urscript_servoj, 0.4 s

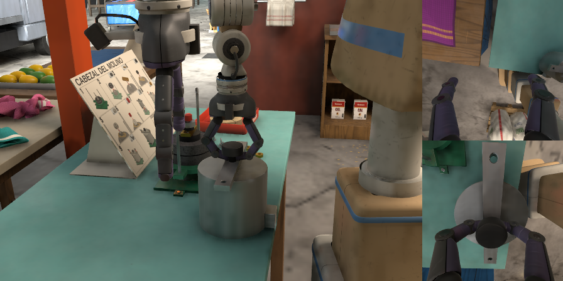R joints 91 -7 -113 90 -66 1 18, 317 -31 141, -1 0 -100, -98 19 1, 11, tips 0 -15 129, 0 12 129. L joints 121 44 -114 101 -83 21 -126, 392 340 328, 0 0 -100, 0 -100 0, 126, tips 0 75 146, 0 -74 147. Torso joints 601. Base. Camera 327 846 522, 4 -93 -36, -100 -3 -3
servoj([1.5890, -0.1285, -1.9800, 1.5690, -1.1563, 0.0145, 0.3199]) # right
rq_move(233) # right
set_thumb([0.000, -0.015, 0.129]) # right
set_index([0.000, 0.012, 0.129]) # right
servoj([2.1178, 0.7625, -1.9974, 1.7698, -1.4573, 0.3657, -2.1953]) # left
rq_move(0) # left
set_thumb([0.000, 0.075, 0.146]) # left
set_index([0.000, -0.074, 0.147]) # left
set_torso([0.601])
set_base([0.000, 0.000, 0.0000])

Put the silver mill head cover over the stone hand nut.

servoj([1.7312, -0.0754, -1.8988, 1.7068, -1.2112, 0.1057, 0.3989]) # right
rq_move(255) # right
set_thumb([0.000, 0.000, 0.120]) # right
set_index([0.000, -0.010, 0.114]) # right
servoj([2.1199, 0.7625, -1.9962, 1.7721, -1.4591, 0.3670, -2.1935]) # left
set_base([0.000, 0.000, 0.0003])
